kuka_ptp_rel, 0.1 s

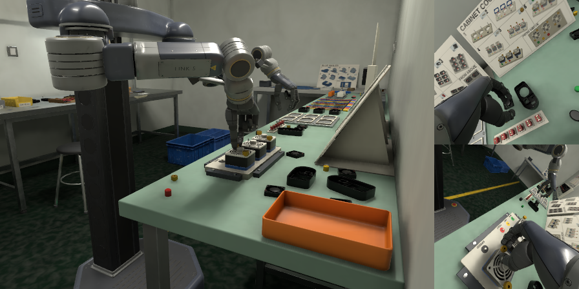R joints 40 85 -88 83 118 -75 -66, 461 -95 69, 0 0 -100, -26 97 0, 17, tips 15 31 124, 24 63 125, 6 63 125, -9 41 66, -21 39 60. L joints 90 74 -76 106 71 -71 12, 450 405 99, 0 0 -100, -100 0 0, 22, tips 16 -28 125, 24 -65 125, 6 -65 125, -10 -40 66, -22 -40 59. Torso joints 477. Base. Camera 775 -791 267, -45 85 -26, 88 47 0

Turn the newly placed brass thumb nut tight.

R: PTP_REL {A1 -4.64, A2 0.55, A3 -0.10, A4 -5.57, A5 1.03, A6 -7.28, A7 -10.66}
R: GRIP(16.7)
L: GRIP(21.9)
